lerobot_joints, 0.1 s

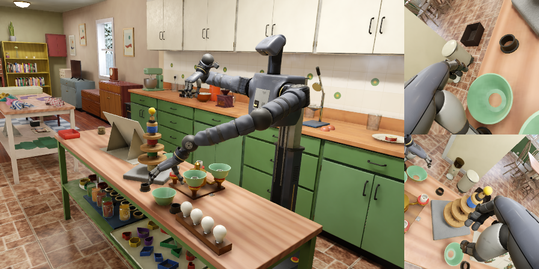R joints 103 65 -70 131 -96 88 -126, 430 -210 442, 0 0 -100, 98 21 0, 25, tips 15 27 125, 24 66 125, 6 67 125, -10 41 66, -22 39 59. L joints 78 25 -105 56 90 -31 3, 705 143 103, -1 0 -100, -86 51 1, 96, tips 16 23 117, 21 -117 117, 4 -117 119, -12 -118 115, -28 -113 96. Torso joints 746. Base. Camera 1111 1329 663, -42 -87 -26, -90 43 3
{"right_j1.pos": 102.8, "right_j2.pos": 65.0, "right_j3.pos": -70.4, "right_j4.pos": 131.2, "right_j5.pos": -95.6, "right_j6.pos": 88.3, "right_j7.pos": -125.5, "right_grip.pos": 26, "right_thumb_x.pos": 14.8, "right_thumb_y.pos": 27.2, "right_thumb_z.pos": 124.7, "right_index_x.pos": 23.6, "right_index_y.pos": 66.3, "right_index_z.pos": 125.3, "right_middle_x.pos": 5.9, "right_middle_y.pos": 67.2, "right_middle_z.pos": 125.4, "right_ring_x.pos": -10.0, "right_ring_y.pos": 40.6, "right_ring_z.pos": 65.6, "right_little_x.pos": -21.6, "right_little_y.pos": 38.7, "right_little_z.pos": 59.3, "left_j1.pos": 78.0, "left_j2.pos": 24.6, "left_j3.pos": -104.8, "left_j4.pos": 55.7, "left_j5.pos": 90.4, "left_j6.pos": -30.9, "left_j7.pos": 3.0, "left_grip.pos": 100, "left_thumb_x.pos": 15.6, "left_thumb_y.pos": 23.0, "left_thumb_z.pos": 116.7, "left_index_x.pos": 21.5, "left_index_y.pos": -116.9, "left_index_z.pos": 117.1, "left_middle_x.pos": 3.8, "left_middle_y.pos": -117.3, "left_middle_z.pos": 118.9, "left_ring_x.pos": -12.3, "left_ring_y.pos": -117.6, "left_ring_z.pos": 115.0, "left_little_x.pos": -28.2, "left_little_y.pos": -113.2, "left_little_z.pos": 95.8, "t1.pos": 746.2, "forward.pos": 0.0, "left.pos": 0.0, "turn_left.pos": 0.0}

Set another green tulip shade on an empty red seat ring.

{"right_j1.pos": 102.8, "right_j2.pos": 64.9, "right_j3.pos": -70.4, "right_j4.pos": 131.3, "right_j5.pos": -95.5, "right_j6.pos": 88.4, "right_j7.pos": -125.4, "right_grip.pos": 25, "right_thumb_x.pos": 14.9, "right_thumb_y.pos": 27.5, "right_thumb_z.pos": 124.8, "right_index_x.pos": 23.5, "right_index_y.pos": 66.4, "right_index_z.pos": 125.3, "right_middle_x.pos": 5.9, "right_middle_y.pos": 67.2, "right_middle_z.pos": 125.4, "right_ring_x.pos": -10.0, "right_ring_y.pos": 40.5, "right_ring_z.pos": 65.3, "right_little_x.pos": -21.3, "right_little_y.pos": 38.7, "right_little_z.pos": 59.4, "left_j1.pos": 76.8, "left_j2.pos": 21.1, "left_j3.pos": -107.4, "left_j4.pos": 52.6, "left_j5.pos": 84.1, "left_j6.pos": -28.4, "left_j7.pos": 14.0, "left_grip.pos": 100, "left_thumb_x.pos": 15.5, "left_thumb_y.pos": 23.2, "left_thumb_z.pos": 116.5, "left_index_x.pos": 21.4, "left_index_y.pos": -116.0, "left_index_z.pos": 117.9, "left_middle_x.pos": 3.8, "left_middle_y.pos": -117.1, "left_middle_z.pos": 118.2, "left_ring_x.pos": -12.3, "left_ring_y.pos": -117.6, "left_ring_z.pos": 115.0, "left_little_x.pos": -28.3, "left_little_y.pos": -113.8, "left_little_z.pos": 95.5, "t1.pos": 746.3, "forward.pos": 0.0, "left.pos": 0.0, "turn_left.pos": 0.0}
